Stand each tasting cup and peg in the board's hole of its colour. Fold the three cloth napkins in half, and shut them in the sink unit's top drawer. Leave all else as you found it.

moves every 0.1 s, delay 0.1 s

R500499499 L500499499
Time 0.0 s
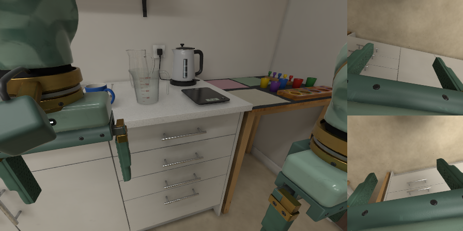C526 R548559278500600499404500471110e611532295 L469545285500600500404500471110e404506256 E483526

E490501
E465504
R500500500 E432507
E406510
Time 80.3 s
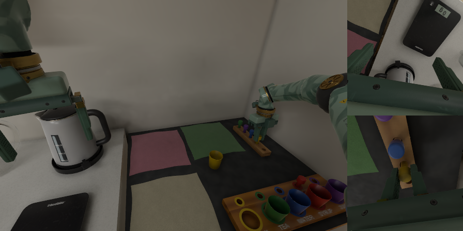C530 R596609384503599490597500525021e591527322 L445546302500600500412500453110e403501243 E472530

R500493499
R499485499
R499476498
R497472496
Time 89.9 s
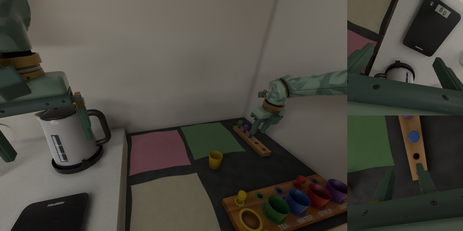C530 R591595382495598517597501524040e608515305 L445546302500600500412500453110e403501243 E472530

R508506531
R502506523
R498505515502500500500
R498503507
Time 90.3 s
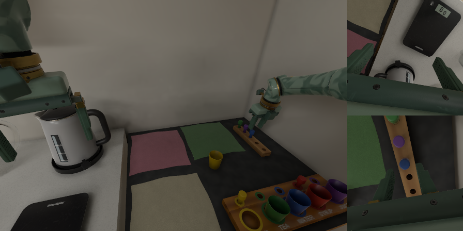C530 R594598394495598519597501524040e601521314 L445546302500600500412500453110e403501243 E472530

hold
R500499500
hold
R500500500
R500503500
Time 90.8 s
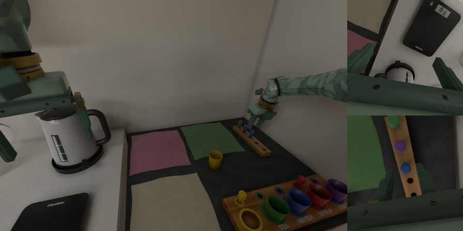C530 R593598396494598520597501524040e600522315 L445546302500600500412500453110e403501243 E472530

R501507500500500499497
R501511500
R500514500
R500515499
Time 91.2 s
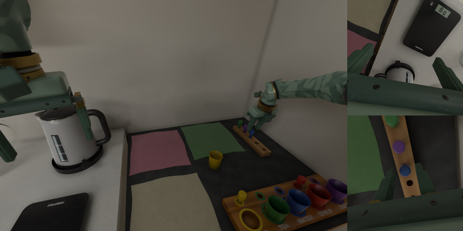C530 R593602396495598520597500524037e599524316 L445546302500600500412500453110e403501243 E472530

R500514499
R500511499
R500506500
R500502499
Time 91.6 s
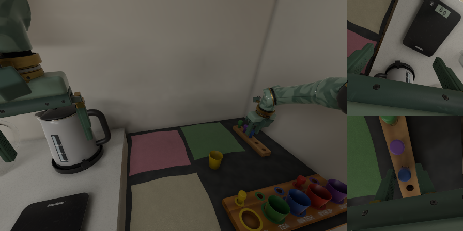C530 R593608396495598520597500524037e599527317 L445546302500600500412500453110e403501243 E472530

R500500499
hold
R500499500500500500494
hold
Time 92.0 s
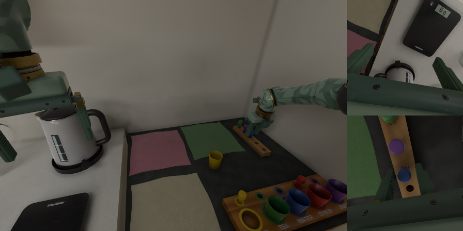C530 R593609396495598520597500524035e599527317 L445546302500600500412500453110e403501243 E472530

R500499500500500500494
hold
R500500499500500500494
hold
